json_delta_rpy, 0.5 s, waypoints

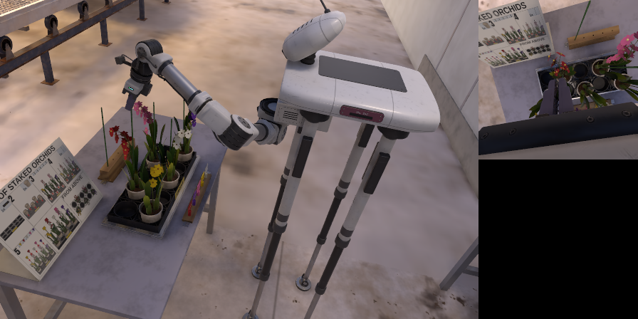R 731 227 446, 34 -1 -94, 0 -100 1, 4. Base. Camera 228 1251 1107, 8 -79 -61, -97 -19 13

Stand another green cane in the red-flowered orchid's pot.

{"arm": {"position": {"x": -2.6, "y": -0.3, "z": -61.6}, "rotation": {"roll": 0.3, "pitch": 0.9, "yaw": 0.0}, "grip": 0.00}}
